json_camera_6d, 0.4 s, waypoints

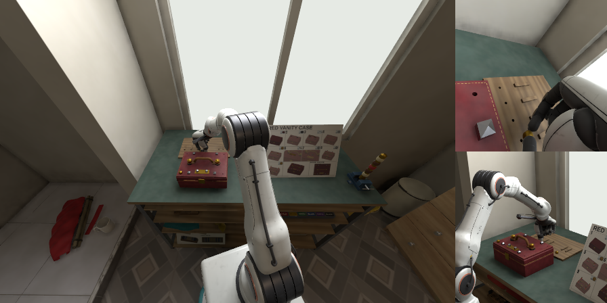R -173 -3 999, -2 72 69, -64 -54 55, 2, tips 24 50 155, 26 81 157, 9 63 89, -15 60 80, -31 59 72. Base. Camera 709, 0 -74 -68
{"arm": {"position": [-0.173, -0.003, 0.999], "rotation": [-0.771, 0.431, -0.470, -0.637, -0.539, 0.551], "gripper": 0.002, "thumb": [0.024, 0.050, 0.155], "index": [0.026, 0.081, 0.157], "middle": [0.009, 0.063, 0.089], "ring": [-0.015, 0.060, 0.080], "little": [-0.031, 0.059, 0.072]}, "base": [0.000, 0.000, 0.000]}

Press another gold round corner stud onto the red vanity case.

{"arm": {"position": [-0.194, -0.027, 0.935], "rotation": [-0.771, 0.430, -0.470, -0.637, -0.538, 0.552], "gripper": 0.000, "thumb": [0.025, 0.055, 0.153], "index": [0.027, 0.077, 0.155], "middle": [0.009, 0.063, 0.089], "ring": [-0.015, 0.061, 0.080], "little": [-0.030, 0.059, 0.073]}, "base": [0.000, 0.000, 0.000]}
